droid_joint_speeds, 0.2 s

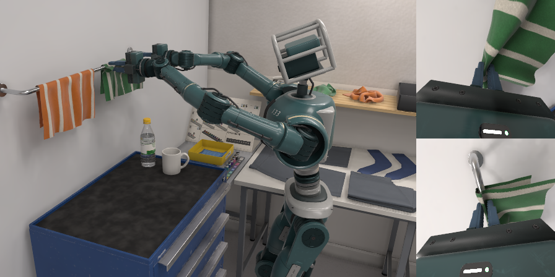R joints 119 29 -97 86 -150 75 170, 670 -186 631, 96 -29 -5, -5 2 -100, 11. L joints 114 12 -94 62 -139 37 156, 728 -6 631, 95 -29 -5, -5 1 -100, 11. Torso joints 478. Base. Camera 253 1509 973, 7 -92 -37, -100 -8 2

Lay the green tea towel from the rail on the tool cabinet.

[0.01, 0.01, 0.01, 0.03, 0.01, 0.03, 0.00, 0.93, 0.01, 0.04, 0.01, 0.08, -0.02, 0.04, 0.02, 0.92, 0.000, 0.000, 0.000, 0.00]
